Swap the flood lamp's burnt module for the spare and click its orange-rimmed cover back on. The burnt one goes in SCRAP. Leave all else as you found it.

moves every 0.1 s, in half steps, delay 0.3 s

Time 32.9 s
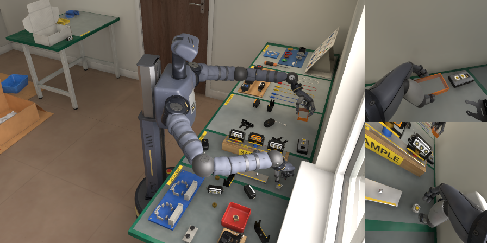C535 R619786533509599492568500573037t515521624i524572625m507573626r490540566l479539559e524733499 L677772653482582446405500532048t516486624i524423625m506423625r490457555l478458550e587739712

R498532501e501508502
R498534501
R501530502
R500526500
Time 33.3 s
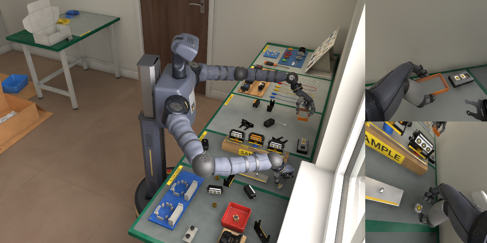C535 R619790533508599492568500573037t515521624i524572625m507573626r490540566l479539559e524733499 L677772653482582446405500532048t516486624i524423625m506423625r490457555l478458550e587739712

R500514500
R500504500
hold
R498498501500498500500
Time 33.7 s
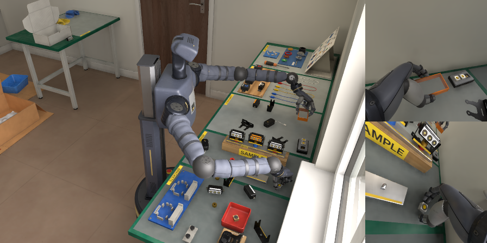C535 R619796533508599492568500573037t515521624i524572625m507573626r490540566l479539559e525736500 L677772653482582446405500532048t516486624i524423625m506423625r490457555l478458550e587739712

hold
hold
Rt500503500i500496500m500495500
Rt500504500i500495500
Rt500504500i500495500m500494500
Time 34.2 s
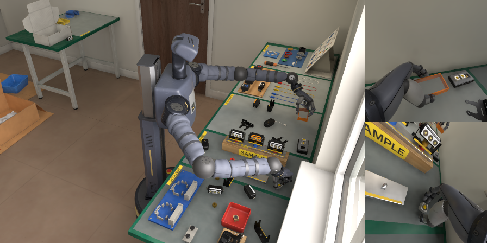C535 R619796533509599492567500574037t515521624i524572625m507573626r490540566l479539559e525736500 L677772653482582446405500532048t516486624i524423625m506423625r490457555l478458550e587739712

Rt500503500i500495500m500494500
Rt500503500i500495500m500494500
Rt500503500i500495500m500494500
Rt500503500i500495500m500494500
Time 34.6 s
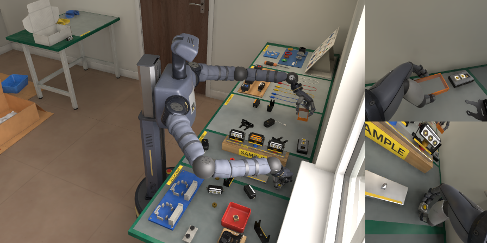C535 R619796533509599492567500574026t515526624i524566625m507566626r490540566l479539559e525736500 L677772653482582446405500532048t516486624i524423625m506423625r490457555l478458550e587739712

Rt500499500i500495500m500497500
Rt500503499i500498499m499498498
Rt501510498i499497499m499496498r500500498l500500498
Rt501517496i499495498m499494497r500500497
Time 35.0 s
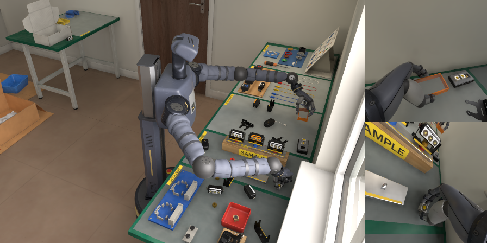C535 R619795533509599492567500574020t515526624i524561626m507561626r490540566l479539559e525736500 L677772653482582446405500532048t516486624i524423625m506423625r490457555l478458550e587739712

Rt501517496i499494498r500500497l501500497
R500498500i499492498m500492497r500500497
R500482500m500491497r500500497l501501497
R500460500500502500500r500500497
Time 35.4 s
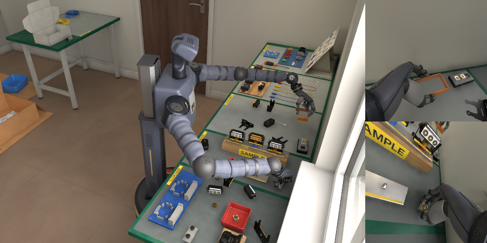C535 R619796533509599492567500574017t515529624i524561625m506561625r490540563l479539557e525736500 L677772653482582446405500532048t516486624i524423625m506423625r490457555l478458550e587739712

R500432500500510500500i499492497r500500497l500500498
R500410500500518500500r500501497l500500498
R501398502500524500500e491458492
R506396508500528500500e496456495
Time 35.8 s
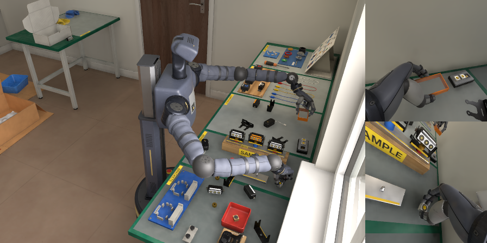C535 R619787533508599492570500572017t515528624i524561626m506560626r490540560l479540554e524733499 L677772653482582446405500532048t516486624i524423625m506423625r490457555l478458550e587739712

R518404526500530500500r500501498l500501499e521462507
R531420547500532500500e541466516
R546448568500532500500e559474530
R556472581500530500500r499502499l500501499e575480543
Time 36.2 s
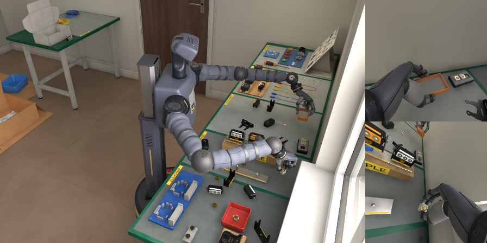C535 R621765535507599490583500556017t515528624i524561625m507560626r490541557l479540552e525724498 L676772653482582446405500532048t516486624i524423625m506423625r490457555l478458550e587738712

R561488587500528500500e580486554
R561496587500526500500e577488559
R559500588500524500500e576486568
R559500588500524500500
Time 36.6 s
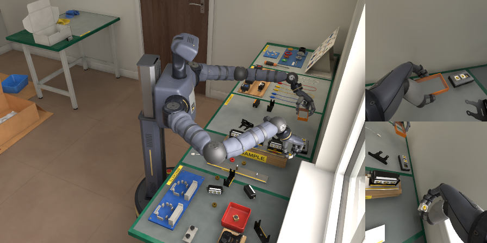C535 R632758552504599489593500536017t515528624i524561625m507560626r490543556l478542551e540719507 L677772653482582446405500532048t516486624i524423625m506423625r490457555l478458550e587739712

R559500588500526500500
R561500587500526497500
R561500587499526498500
R561502587499526498500
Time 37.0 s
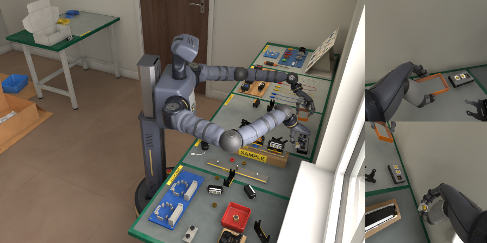C535 R645758571501599489598501517017t515528624i524561625m507560626r490543556l478542551e557717524 L677772653482582446405500532048t516486624i524423625m506423625r490457555l478458550e587739713

R558508587499528498500e547494621
R556522581500530500500e537500631
R546546565502530499500
R531574547500528497500
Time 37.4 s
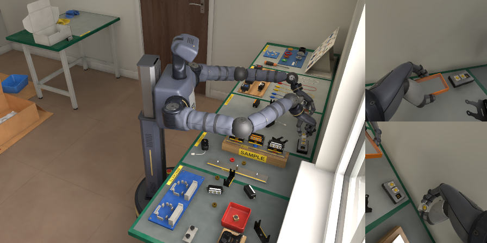C535 R659758590499599488600500497017t515528624i524561625m507560626r490543556l478542551e569716549 L677772653482582446405500532048t516486624i524423625m506423625r490457555l478458550e587739712

R517590522499526498500
R505592503500522500500
R500572497500514500500
R499548498
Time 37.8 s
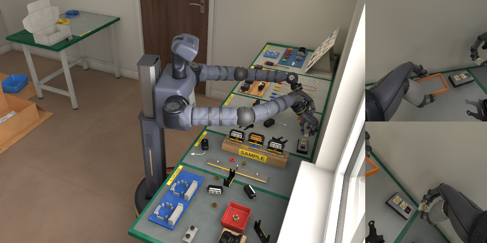C535 R666773601497599489597500475017t515528624i524561625m507560626r490543556l478542551e573722572 L677773654482582446405500532048t516486624i524423625m506423625r490457555l478458550e587739712

R499524498
hold
Lt504448480
hold
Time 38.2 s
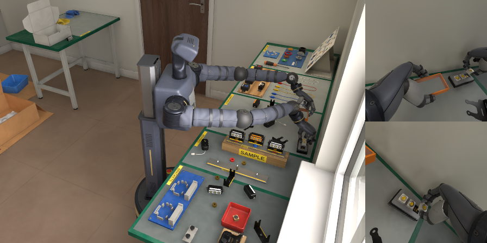C535 R666784601496599489595501469017t515528624i524561625m507560626r490543556l478542551e573729576 L677772653482582446405500532048t516486624i524423625m506423625r490457555l478458550e587739712

R500500500
R500510500499498498500 Lt505451482i497525493m500524492
R500518503 Lt504458487i498521495m500520494
R500518500 Lt503462489i498519496m499518495
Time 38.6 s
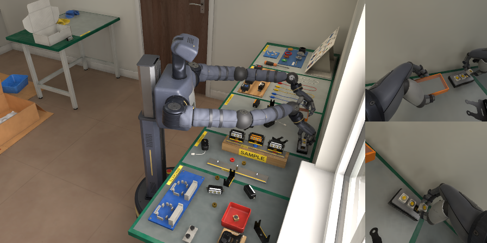C535 R666784601496599489595500469017t515528624i524561625m507560626r490543556l478542551e573729576 L677772653482582446405500532048t514486624i524423625m506423625r490457555l478458550e587739712

R500516500 Lt504459488i498521495m499519494
R500514500 Lt505454485i498523495m499522493
R498512501 Lt505450481i498526493m499524491
R498512501 Lt506448480i497527493m498526491
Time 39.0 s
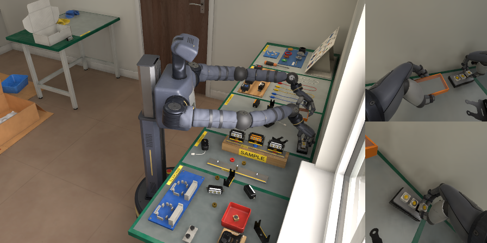C535 R666788601497599488595500470017t515528624i524561625m507560626r490543556l478542551e573731576 L677772653482582446405500532049t514486624i523423625m507423625r490457555l478458550e587739712

R500512500
R500508500 Lt506451482i497526493m499524492
R500508500501500502500 Lt505458487i499522495m500520494
Lt505457486m500521493
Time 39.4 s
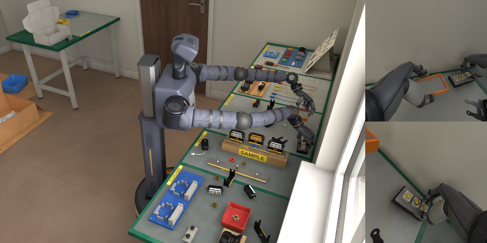C535 R666790601497599488595499470017t515528624i524560625m506560626r490543556l478542551e573732577 L676772653482582446405500532048t514486624i523423625m506423625r490457555l478458550e587739712

Lt505452483i498525494m499523492
Rt501513497i499495499m500495498 Lt506448480i497527493m499525491
Rt500504499i500498499m500498499 L501502492
R499506498t500499500i500501500m500501500 L499502483t505454485i498524494m499522493
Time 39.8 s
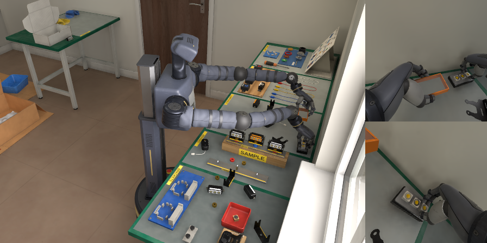C535 R666790601497599489595500470017t515528624i524560625m506559626r490543556l478542551e572732577 L676772653482582446405500532049t515486624i524423625m507423625r490457555l478458550e587739712

Rt500498500i500502500m500502500 L496504475t504462489i498520495m499518494
Rt500497500i500504500m500503500 L496504472
Rt500496500i500505500m500504500 L494504469
Rt500488500i500516501m500514500r500498504l501498502 L494502467t505456486i498522495m499521493
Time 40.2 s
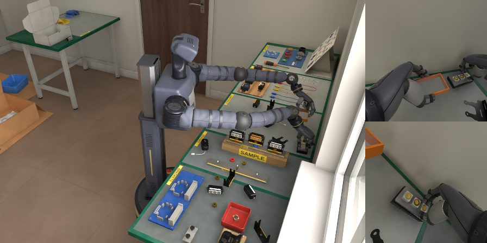C535 R666790601497599489595500470020t515526625i524560625m507561626r490543556l478542551e572732577 L676773650482582446405500532049t515487624i524423625m507423625r490457555l478458550e587739712

Rt500485500i500519501m500514500r500499504l500499503 L496502465t505452483i498525494m499523492
R500502500i500519500r500498507l501498506 L494504464t506448480i498527493m498525491
R500484500t501500500i500508500 L494506464e504496489
R498460501502500499500t500504500i500498500r500500503l500500502 L492504461
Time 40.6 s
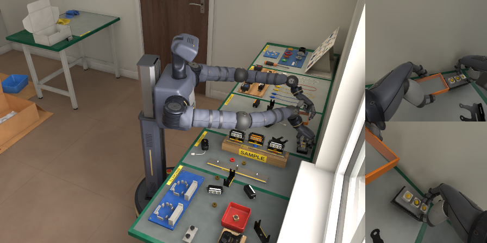C535 R666790601497599489596500470043t515516625i523574625m507573626r490541559l478540553e572732577 L675773643482582446405500532049t515486624i524423625m507423625r490457555l478458550e588740710

R495432497508500497500t500505500i500495501r500500502l500500502e503462455 L491500459
R490414490515500496500i500496500r500500502e500454432 L491504459
R470422475516502495500e493458401 L495504461t504454485i497524494m500522493e501498489
R448440467519502495500r500500501l501500501 L493504462t503462489i498520495m500518494e506502482
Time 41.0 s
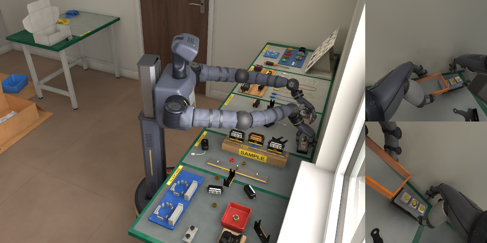C535 R666783601498600491596500470047t515516624i523579625m507577626r490541564l478540557e573728573 L673774635482582446405500532048t515486624i524423625m506423625r490457555l478458550e589740707

R431454458519502495500r500500501 L491504446i498520496
R419458449519502495500 L484506418500500500500t504459488i498521495m499519494
R412466447519502495500 L481522411t505454485i498524494m499522493
R416466449518500496500 L487536421t505450481i498526493m499524491
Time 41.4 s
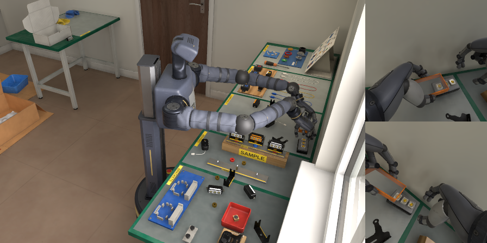C535 R656768595502600504595499469045t515517624i523577625m507577626r490541566l479539559e569720548 L672775625482582446405500532049t515487624i523423625m507423625r490457555l478458550e590740702

R432474459516500498500 L492544451t505448480i498527493m499525491
R452482471512500499500 L496542482
R473490485506500501500 L500530500m500525491
R489496496
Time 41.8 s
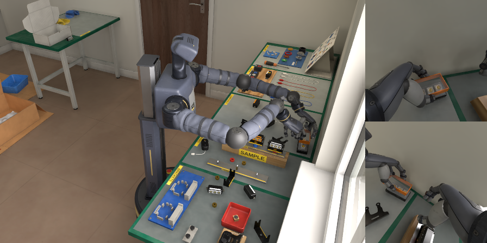C535 R639761585507598517595499468045t515517624i523577625m507577626r490541566l479539559e557720525 L668782609481582446405500532048t516486624i523423625m506423625r490457555l478458550e591743692

L500500500500500500500
L500498500
Lt504452482i498525493m499523492
L500504500t503459487i499521495m499519494
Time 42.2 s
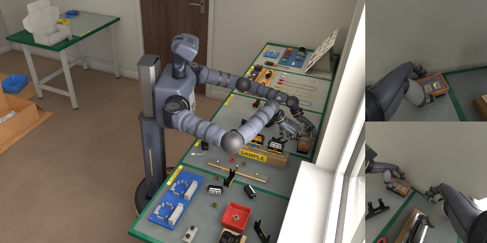C535 R635760583507598520595500468045t515517624i523577625m507577626r490541566l479539559e554720521 L668786609482582446405500532048t516486624i523423625m507423625r490457555l478458550e590745691

L500510500499502498500t503459488
L498512501t504454485i498523494m499522493
L498514501t504450481i497526493m499524491
L500514500t505448480i497527493m499525491
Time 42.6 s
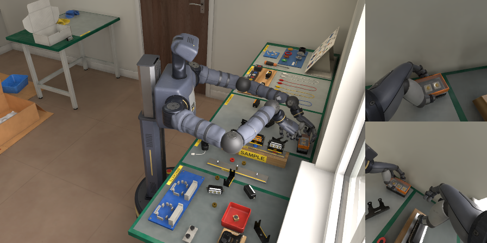C535 R635760583507598520595500468045t515517624i523577625m507577626r490541566l479539559e554720521 L668787609482582446405500532049t515487624i524423625m507423625r490457555l478458550e590746690

L500514500
L500510500
hold
Lt504452482i499525493m499523492
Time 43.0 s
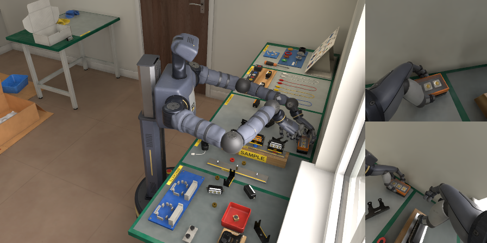C535 R636760583507598520595500468045t515517624i523577625m507577626r490541566l479539559e554720521 L668790609482582446405500533048t515486624i523423625m507423625r490457555l478458550e590747690

Lt504456485i499523494m499521493
Lt503458487i499522495m499520494
L498506501t504452483i498525494m499523492
L497512502t505448480i497527493m499525491
L495518504501500502500
L495522507502500503500
L493528508504500505500
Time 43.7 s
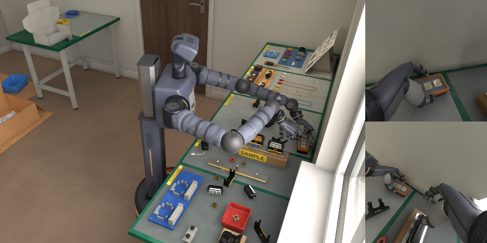C535 R635760583507598520595500468045t515517624i523577625m507577626r490541566l479539559e554720521 L668791609482582446405501533049t515486624i524423625m507423625r490457555l478458550e589748690

L493534508
L492540509505500506500e497506502
L489546509
L487550510506500508500
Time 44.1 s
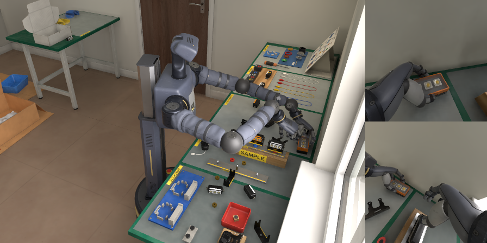C535 R635760583507598520595500468045t515517624i523577625m507577626r490541566l479539559e554720521 L668791609482582445405501533048t517486624i524422625m508422625r490457555l478458550e589748690

L487556513
L487558513
hold
L489552509
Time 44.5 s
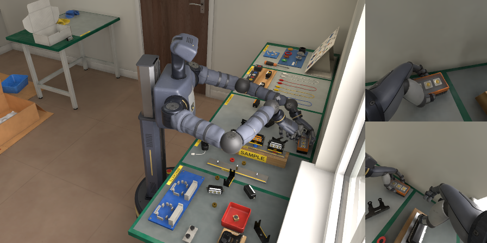C535 R635759583507598520595500468045t515517624i523577625m507577626r490541566l479539559e554720521 L668791609482582446406501533048t517484624i524421626m508421625r489457556l478458550e590747690

L491542507505498509500
L494532505502498506500
L497520502501500504500
L500510500500500503500
L503500498498500501500
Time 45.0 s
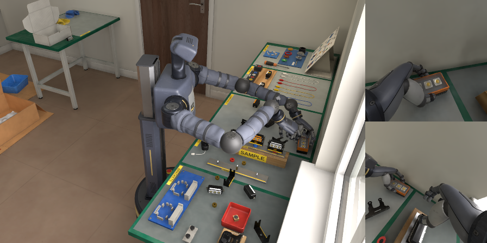C535 R635760583507598520595500468045t515517624i523577625m507577626r490541566l479539559e554721521 L668791609482583446405501532048t517484624i524421626m508421625r489457555l478458550e590747691

L503492498
L503488498
L502486499t504453482i498526493m499525491
Lt505452481i498527493
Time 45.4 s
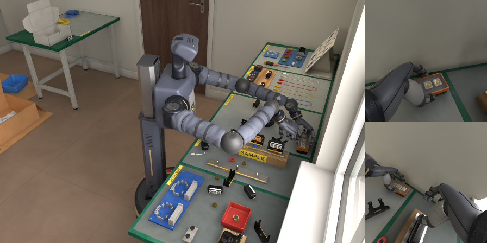C535 R635760583507598520595500468045t515517624i523577625m507577626r490541566l479539559e554720521 L668791609482582446406501533048t516485624i523422626m507422625r490457555l478458550e589747691

Lt506449479i498528492m498527490
hold
hold
hold
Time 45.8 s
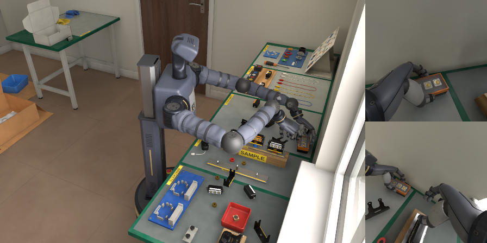C535 R636760583507598520595500468045t515517624i523577625m507577626r490541566l479539559e554720521 L668789609482582446406501533048t515485624i523422625m507422625r490457555l478458550e590747691

Lt505451481i498527493m500525491
L500504500t502475495i499513498m500513497
L500510500t500501500i501500500m499500500
L499508498t500501500i500498500m500499500
Lt500502500i500497500m500497500
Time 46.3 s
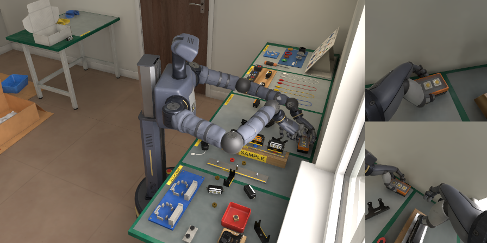C535 R636760583506598520595500468045t515517624i523577625m507577626r490541566l479539559e554720521 L668790609482582446406501533048t516485624i523422625m506422625r490457555l478458550e590747690

L498500501t501502499i500496500m500496500
Lt501508499i500492500m500492500r500502502l501501502
Lt500514500i500485500m501485500r500501503l500501503
L501500502t499511500r500502507l501502506
